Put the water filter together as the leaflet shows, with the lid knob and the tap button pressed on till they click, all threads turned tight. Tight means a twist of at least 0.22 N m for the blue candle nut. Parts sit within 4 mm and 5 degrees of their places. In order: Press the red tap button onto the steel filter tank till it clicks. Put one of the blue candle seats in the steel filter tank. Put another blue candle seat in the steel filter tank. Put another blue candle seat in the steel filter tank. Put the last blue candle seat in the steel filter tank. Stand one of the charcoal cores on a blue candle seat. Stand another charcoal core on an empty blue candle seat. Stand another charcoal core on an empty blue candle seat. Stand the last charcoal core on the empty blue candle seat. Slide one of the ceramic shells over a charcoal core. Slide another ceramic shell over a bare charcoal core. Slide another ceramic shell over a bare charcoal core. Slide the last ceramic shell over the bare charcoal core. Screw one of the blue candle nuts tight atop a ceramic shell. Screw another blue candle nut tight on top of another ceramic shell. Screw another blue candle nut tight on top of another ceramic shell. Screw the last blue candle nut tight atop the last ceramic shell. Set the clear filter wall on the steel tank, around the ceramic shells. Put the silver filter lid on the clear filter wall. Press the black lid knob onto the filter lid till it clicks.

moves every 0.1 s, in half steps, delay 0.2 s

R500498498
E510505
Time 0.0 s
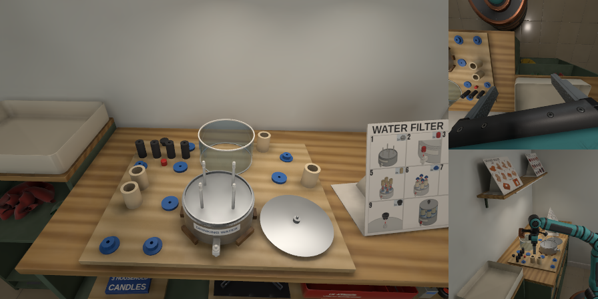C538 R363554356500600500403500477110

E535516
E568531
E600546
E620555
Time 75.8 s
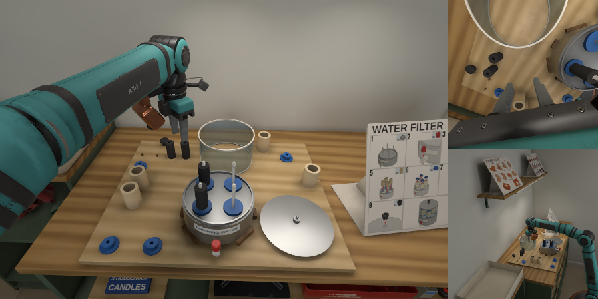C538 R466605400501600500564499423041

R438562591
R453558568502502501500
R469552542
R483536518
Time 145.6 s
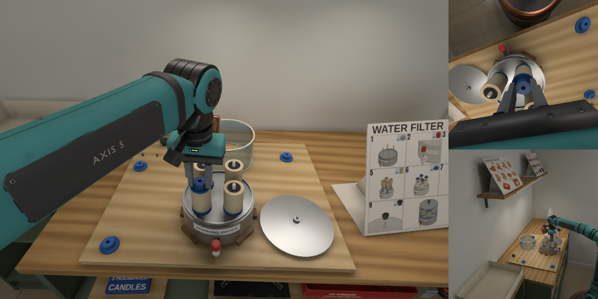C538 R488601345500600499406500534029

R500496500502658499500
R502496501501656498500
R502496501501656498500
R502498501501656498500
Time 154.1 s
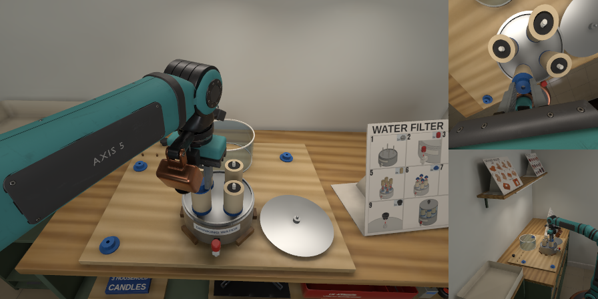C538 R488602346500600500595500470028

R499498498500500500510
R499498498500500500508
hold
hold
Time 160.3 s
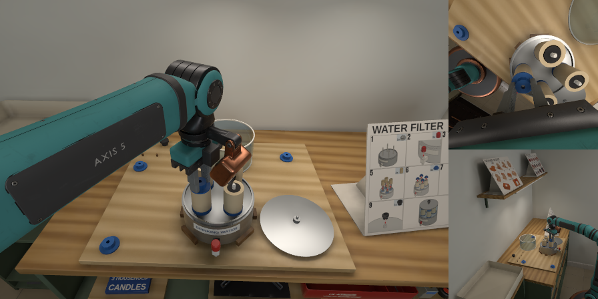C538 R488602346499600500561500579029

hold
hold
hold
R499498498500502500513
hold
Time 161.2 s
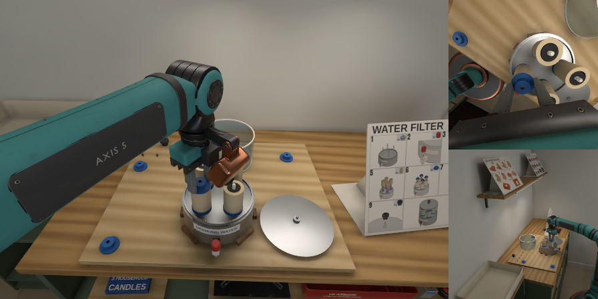C538 R488602346499600500564501577042

R496412498502498499500
R491384495502492499500
R463388487500466500500
R421418477500426500500
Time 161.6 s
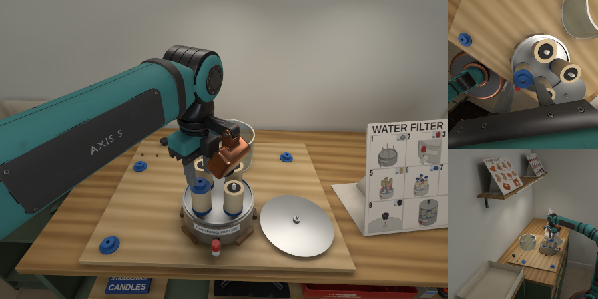C538 R488592346500600500563500577042

R386458469500392500500
R365492463500370500500
R363522461500368500500
R367552463500372500500
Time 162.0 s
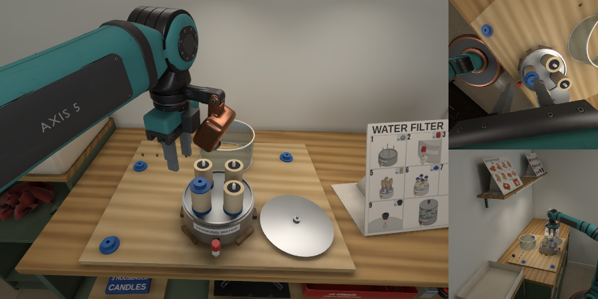C538 R473582342500600500521500598042

R375574466500378502500
R380588466500384502500
R388598469499390502500
R396608470499398502500
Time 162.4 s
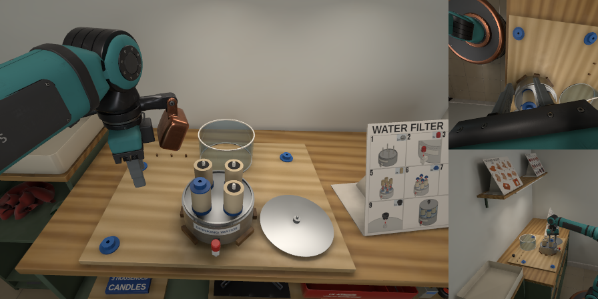C538 R453592337500600499455501589042

R402614472502404501500
R406620474501410501500
R420624478501422502500
R442630482501442502500
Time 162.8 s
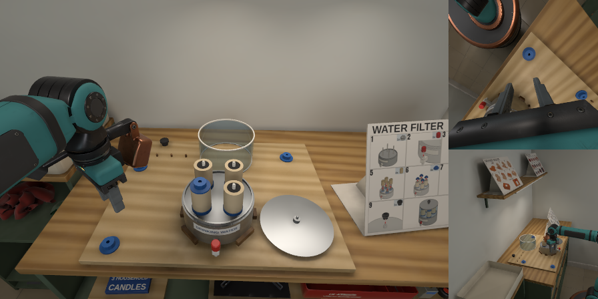C538 R439607334501600499419501558042

R463620489501464502500
R482600492
R492570494
hold
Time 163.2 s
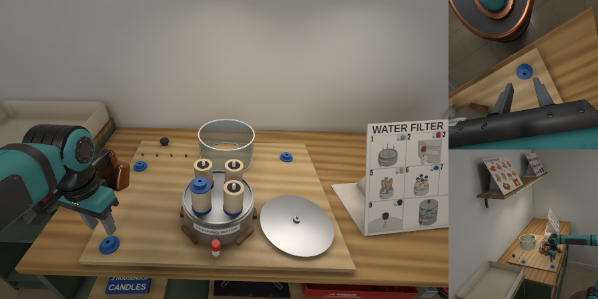C538 R430628331500600499405500530042

R499516498
hold
hold
hold
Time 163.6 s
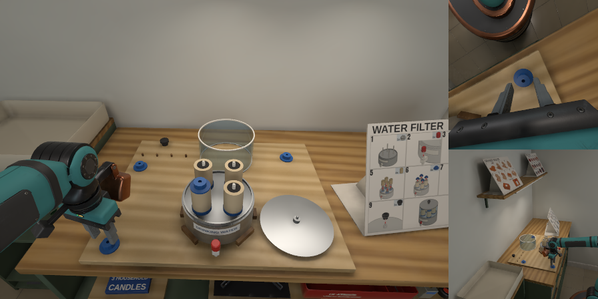C538 R430633331500600500404500529042

hold
R499512498
R500524500
R500532500
R500532500
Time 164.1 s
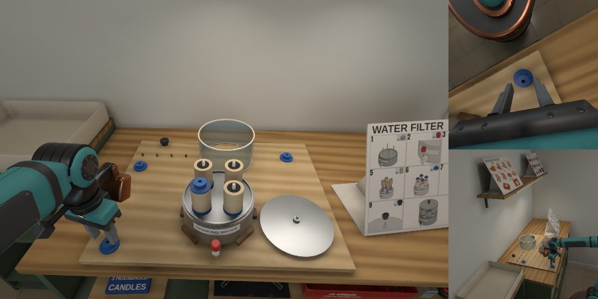C538 R430635331500600500404500529042

R499526498
R499520498
hold
hold
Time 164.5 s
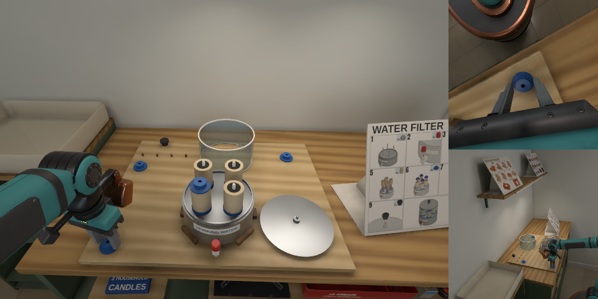C538 R429639331500600500404500529042

R501500498
R501500498500500500480
hold
R499498498
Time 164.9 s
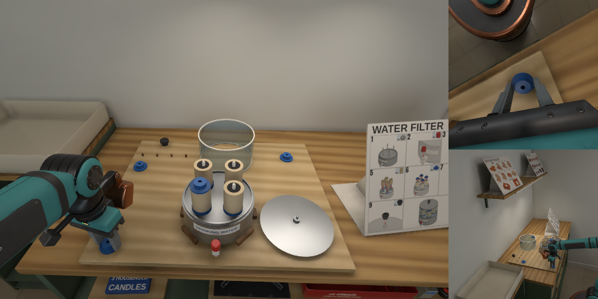C538 R430640331500600500404500529042

hold
hold
R499498498500500500492
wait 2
R504472499500498500500
R510446499500490500500
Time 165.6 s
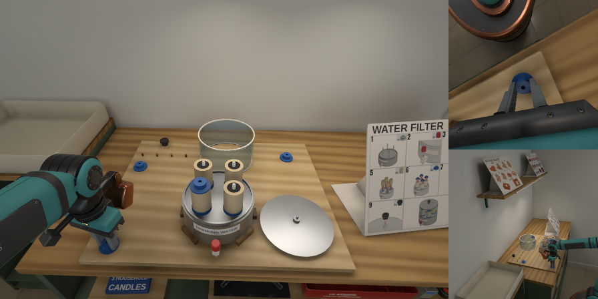C538 R429640331500600500404500529027

R535420504500468500500
R563406509500440500500
R586400514500418500500
R602400516500404500500
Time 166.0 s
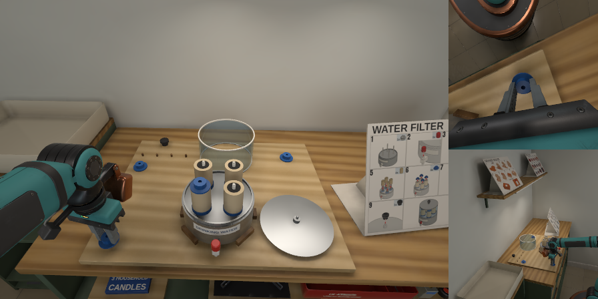C538 R434630332500600500401500516027

R607400516500398500500
R611400518500396498500
R611400518500394498500
R611400518501394498500
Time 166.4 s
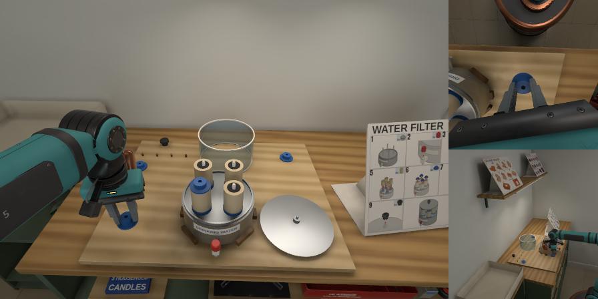C538 R450615335499600500407499464027

R610400516498394499500
R612404516498392499500
R617422517499388499500
R622444518500384500500
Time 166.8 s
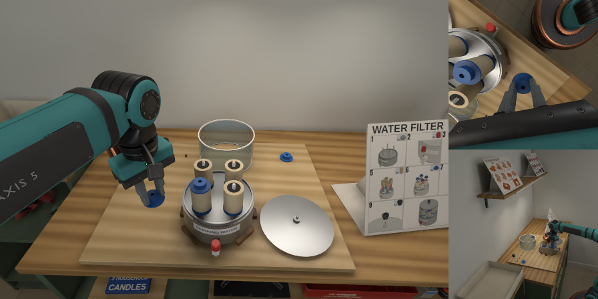C538 R467599338500600500442500419027

R627468520500378500500
R629484521499376498500
R631496521500374498500
R630506520500374498500
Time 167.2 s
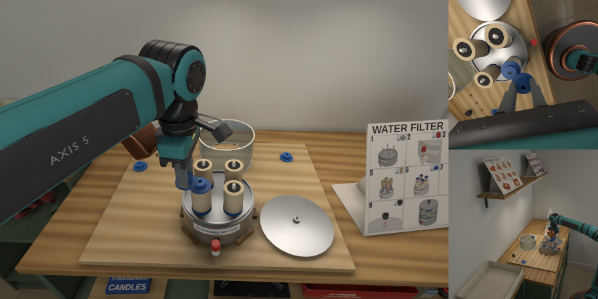C538 R486592341499600500502500400027

R611516517500392498500
R581530513501422498500
R545530505501454498500
R519522501
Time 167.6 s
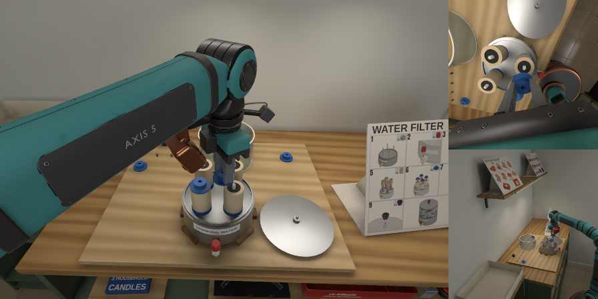C538 R505595344499600500558500418027

hold
hold
hold
hold
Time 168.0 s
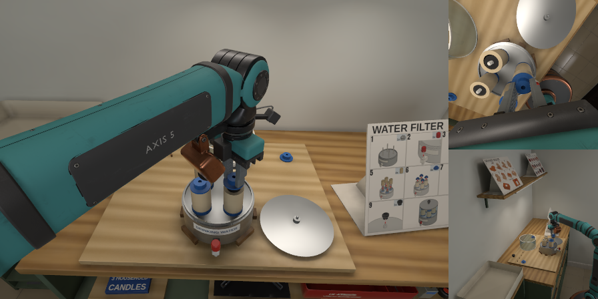C538 R507598345500600500566500424027

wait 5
R498502499
R498508499
R498512499
R498512499
hold
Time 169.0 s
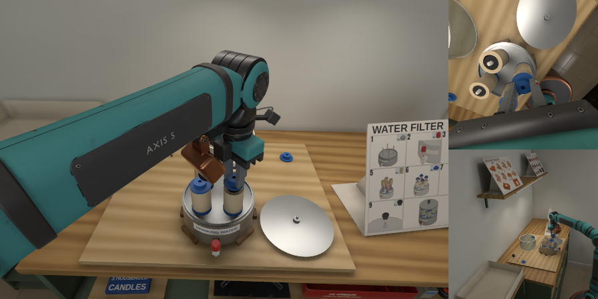C538 R507599345500600500566500424027

hold
hold
hold
R497502497
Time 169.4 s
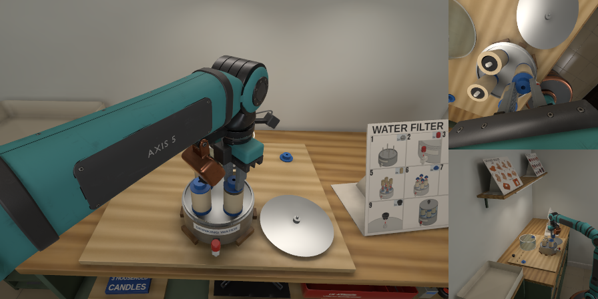C538 R507600345500600500566500424027

R498506499500506500500
R498506499500546500500
R498502499500590500500
R498500499500628500500
R498500499500644500500
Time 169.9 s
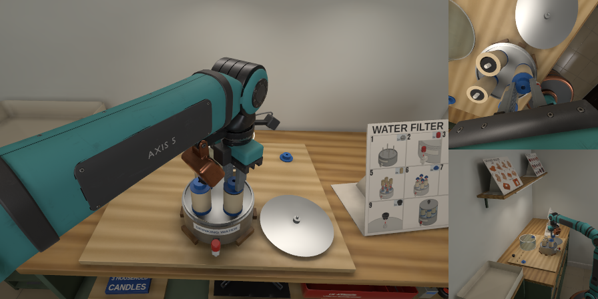C538 R507601345500600500557500418027

R499500497500652500500
R498500498500654500500
R498500498500656500500
R498500499500656500500
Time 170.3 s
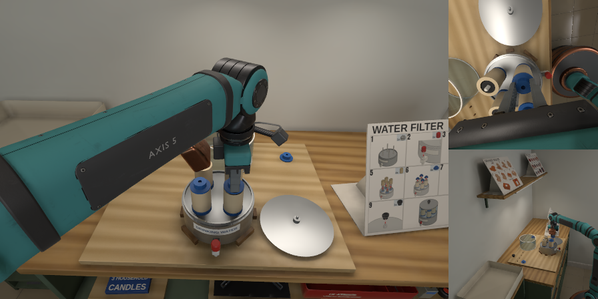C538 R507601345500600500494500400027

R497500499500656500500
R497500497500654500500
R497500498500654500500
R496500498500654500500
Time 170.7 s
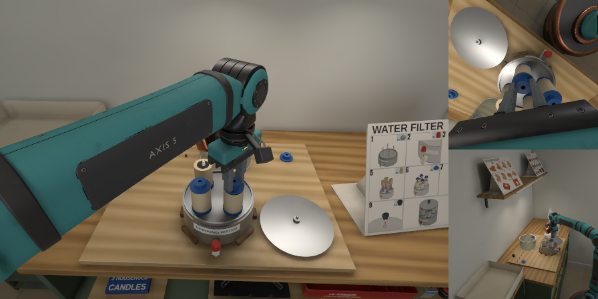C538 R507601345500600500416500446027

R497498497500656500500
R496498498500656500500
R498498498500656500500
R497498499500656500500
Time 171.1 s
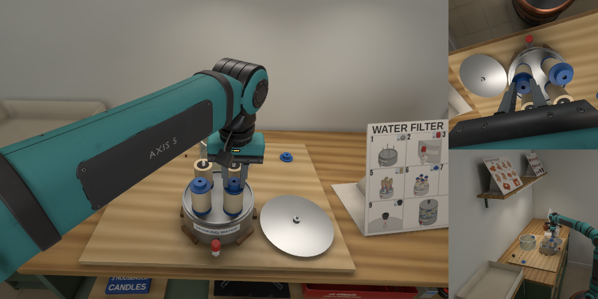C538 R507601345500600500403500526027

R496498498500656500500
R496498499500656500500
R497498498500654500500
R496498499500654500500
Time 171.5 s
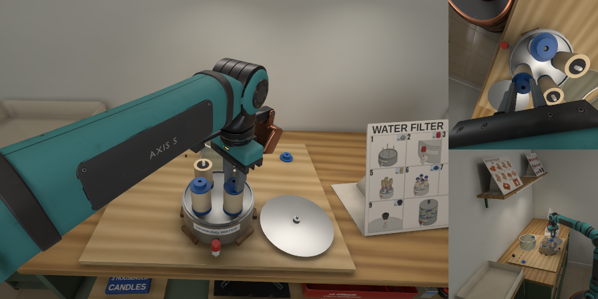C538 R507601345500600500455500589027

R496498499500654500500
R498498498500656500500
R498498499500656500500
R497498499500656500500
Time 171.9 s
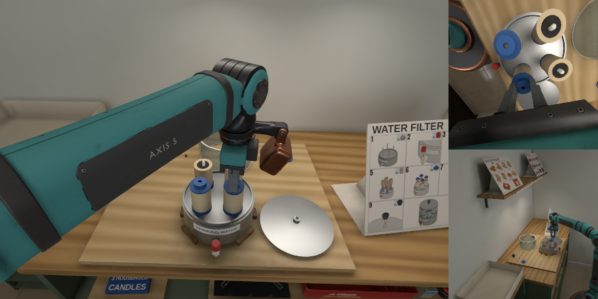C538 R507601345500600500536500593027

R497498500500656500500
R497498497500656500500
R496498498500656500500
R498498499500648500500
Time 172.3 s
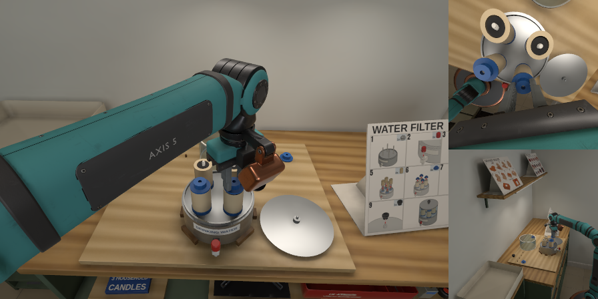C538 R507601345500600500593500536027

R498498498500608500500
R498498498500564500500
hold
hold
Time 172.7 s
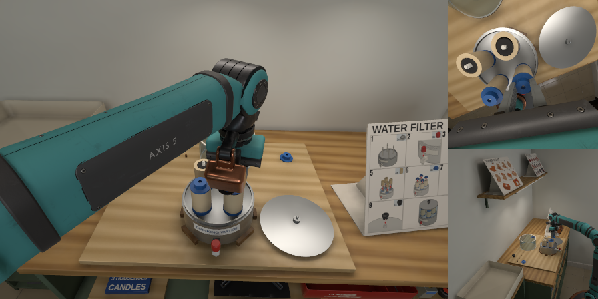C538 R507601345500600500594500465027

hold
hold
R497498499500500500510
R497498499500498500509
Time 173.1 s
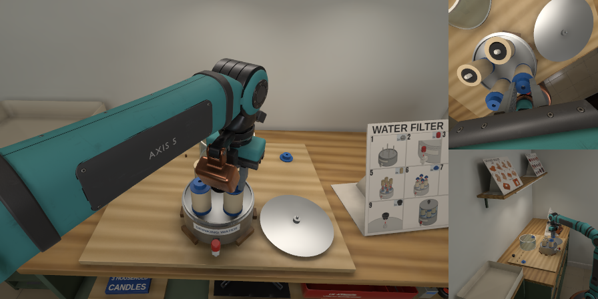C538 R507601345500600500591500458027

hold
hold
R498496496502492499500
R498496496502454499500
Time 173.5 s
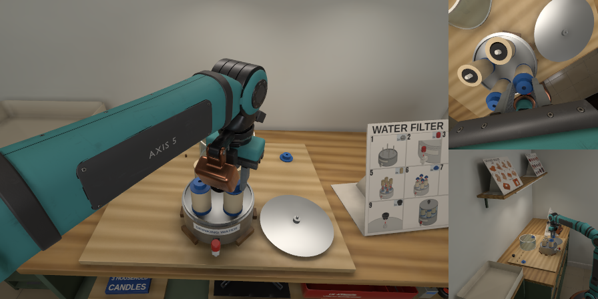C538 R507601345500600500591500458036

R498496496500410500500
R499498496500372500500
R500498498500356500500
R498498498500348500500
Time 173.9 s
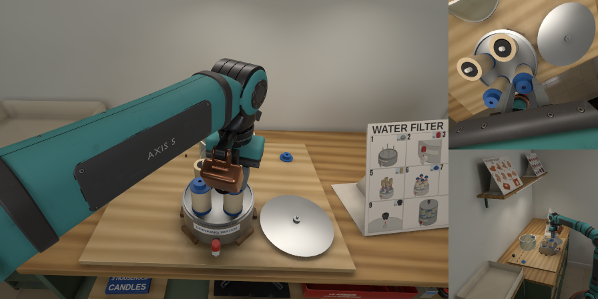C538 R507601345500600500599500485036

R498496498500346500500
R497496497500346500500
R498496496500346500500
R497498497500346500500
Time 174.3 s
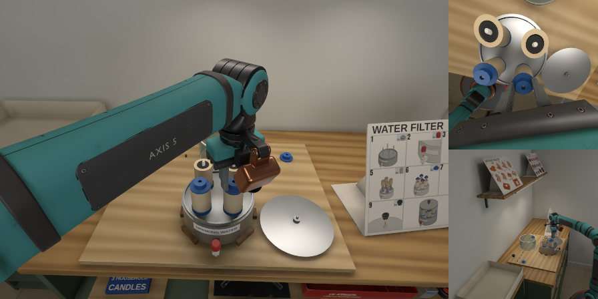C538 R507601345500600500579500561036

R499498498500344500500
R499498498500344500500
R500498498502344500500
R498496498502346500500
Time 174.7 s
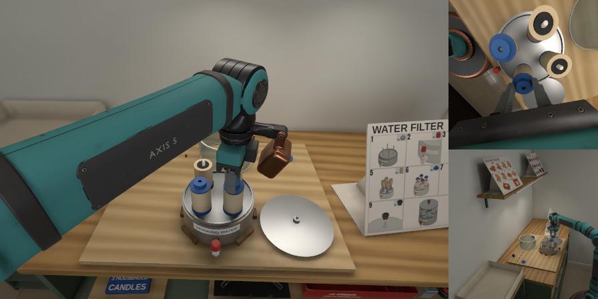C538 R507601345500600499507501600036

R499496498502346500500
R499496497500346500500
R500498497500346500500
R499498496500346500500
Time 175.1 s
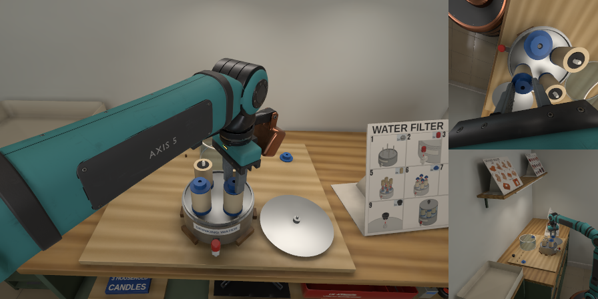C538 R507601345500600500431500572036

R498498496500344500500
R499498496500344500500
R498498498500344500500
R498498498500346500500
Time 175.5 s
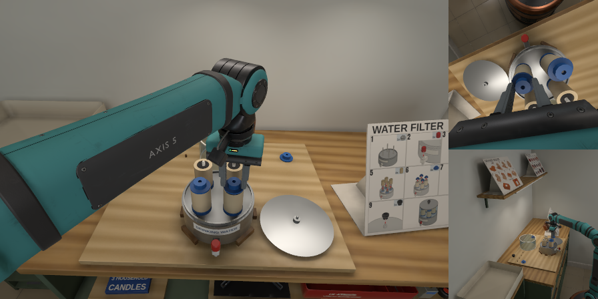C538 R507601345500600499400500497036

R499496497500346500500
R499496497500346500500
R499496499499352501500
R499498498498392501500
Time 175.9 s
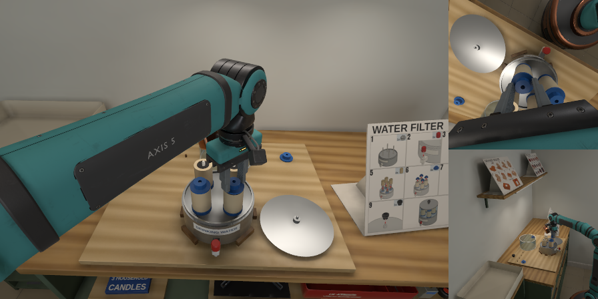C538 R507601345501600500435500424036

R499498498500436500500
hold
R497498496500490500485
hold
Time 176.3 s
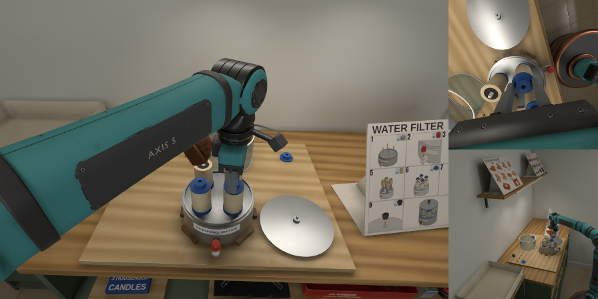C538 R507601345500600500486500401036

R498498498
hold
R498498498500508500500
R498498498500548500500
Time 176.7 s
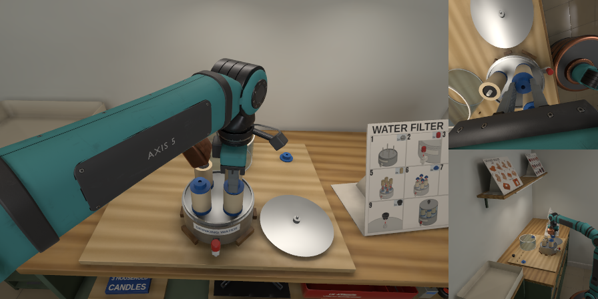C538 R507601345501600500489500401029

R498498498500592500490
R498498498500628500500
R499498498500644500500
R499498498500652500500
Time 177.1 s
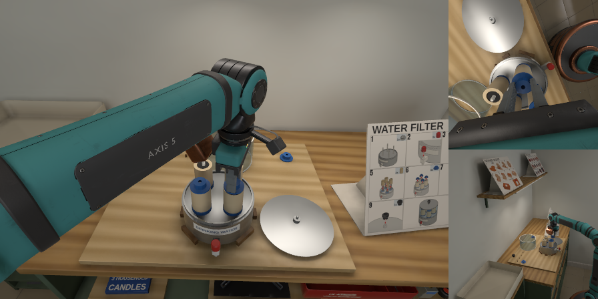C538 R507601345501600500453500412029

R497498497500654500500
R497498497500654500500
R497498496500654500500
R497498497500654500500
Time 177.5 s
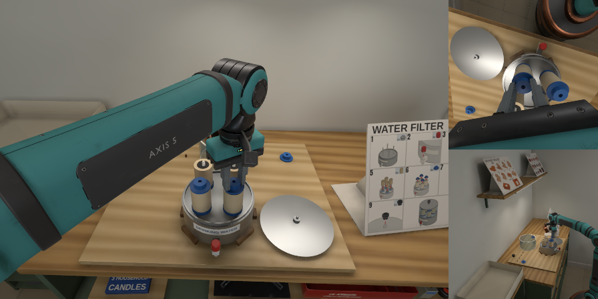C538 R507601345500600499403500474029

R498498498500656500500
R497498496500656500500
R497498497500656500500
R496498498500654500500
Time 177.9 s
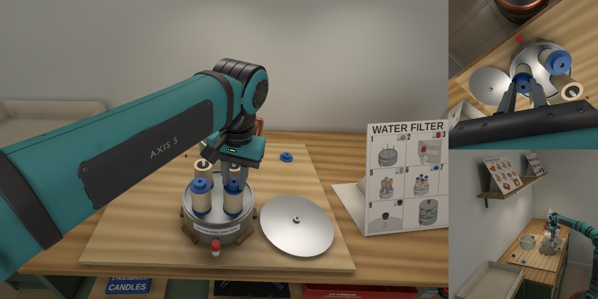C538 R507601345500600499416500555029

R497498497500654500500
R497498498500654500500
R496498499500656500500
R496498497500656500500
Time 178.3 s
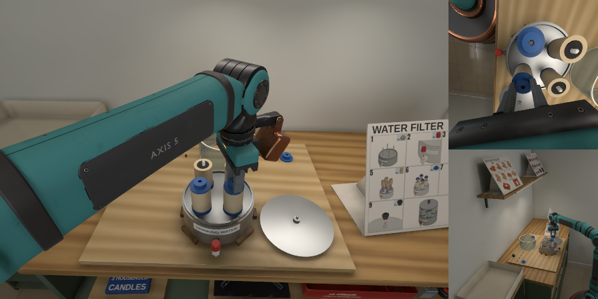C538 R507601345499600500474500597029

R496498498500656500500
R496498499500654500500
R497498499500654500500
R497498500500654500500
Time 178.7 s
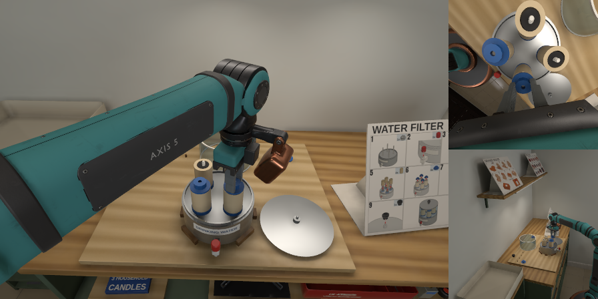C538 R507601345499600500563500577029

R496498499500656500500
R496498498500656500500
R498498499500648500500
R498498500500608500500
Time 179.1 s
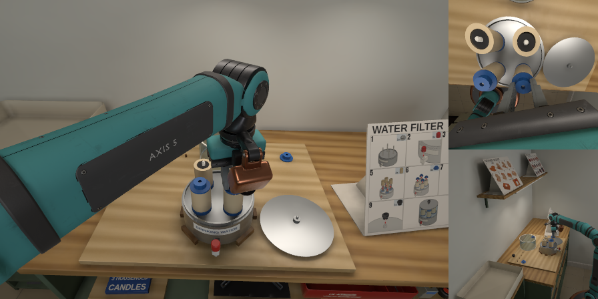C538 R507601345500600500600500505029

R498498498500562500500
hold
R497498499500510500500
hold
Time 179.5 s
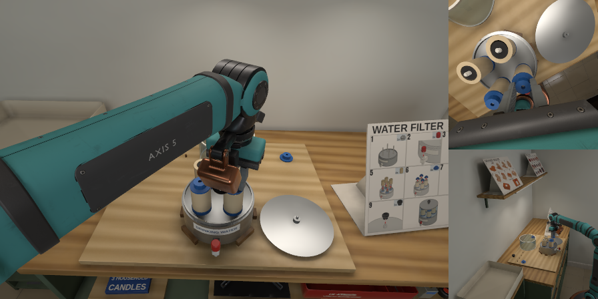C538 R507601345500600501591500460029

hold
hold
R497498499500498500510
R497498499500498500507
hold
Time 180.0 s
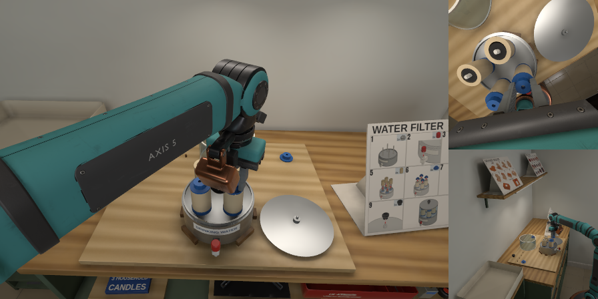C538 R507601345500600501591500458029

hold
R498496496500492500500
R499496498500454500500
R499496498500408500500
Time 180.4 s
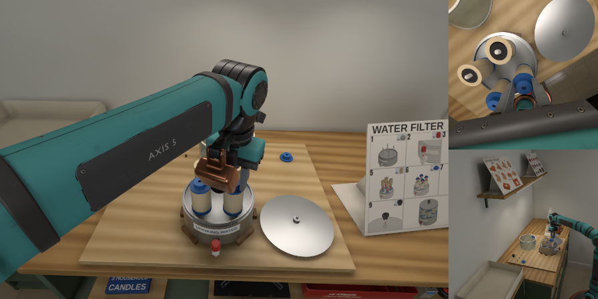C538 R507602345500600500591500458036

R499498498500372500500
R499498496500356500500
R498498496500348500500
R498498498500346498500
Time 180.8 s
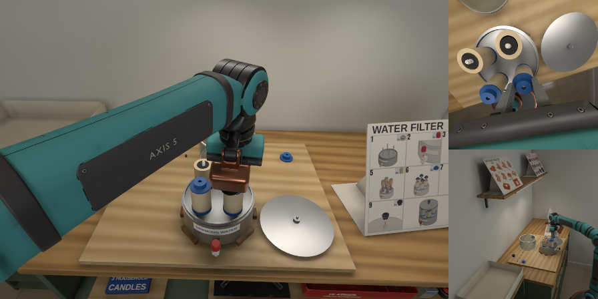C538 R507602345499600500600501504036

R499496497501346498500
R498496499501346498500
R497496497500346500500
R498498497500344500500
